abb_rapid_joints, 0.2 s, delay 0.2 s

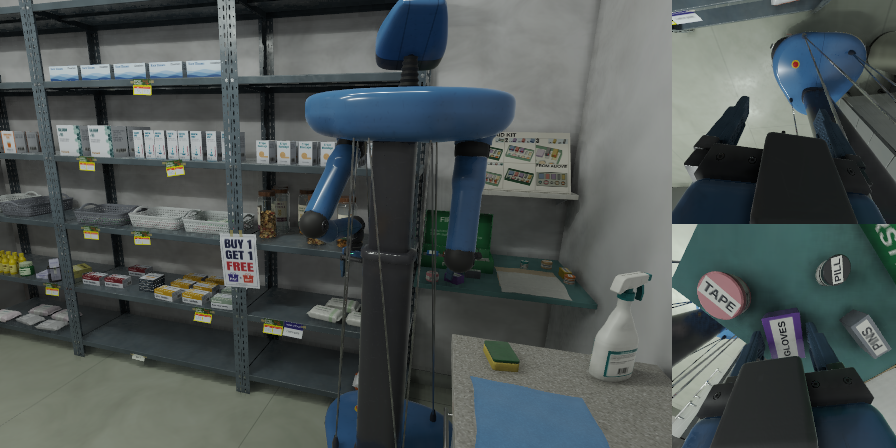R joints -1 -25 129 9 -99 -59, 295 -181 32, 9 15 -99, 88 -48 1, 61. L joints -6 -52 137 0 -85 -3, 130 210 17, 0 0 -100, -17 -98 0, 94. Torso joints 741. Base. Camera -1279 -303 594, 90 38 -23, 40 -92 2
T_ROB_R: MoveAbsJ [-0.6,-25.4,129.2,8.6,-98.6,-59.0], vmax, fine, tool0;
T_ROB_R: g_MoveTo 60.9;
T_ROB_L: MoveAbsJ [-6.5,-52.1,137.3,0.0,-85.2,-3.5], vmax, fine, tool0;
T_ROB_L: g_MoveTo 94.0;
Set_torso [741.4];
Set_base [0.0,0.0,0.0];

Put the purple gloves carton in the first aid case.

T_ROB_R: g_MoveTo 54.9;
Set_base [0.0,-0.1,0.0];
